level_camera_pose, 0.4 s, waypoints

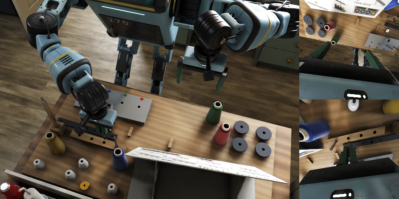R -164 868 484, 0 100 -1, -95 1 31, 7. L 149 662 535, -2 100 0, -96 -2 28, 110. Base. Camera 966, 0 81 58, 100 0 0
R459717371500600499405501531007 L537666384498600500404498528110 B500500500

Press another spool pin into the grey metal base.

R470714405500600500405501531000
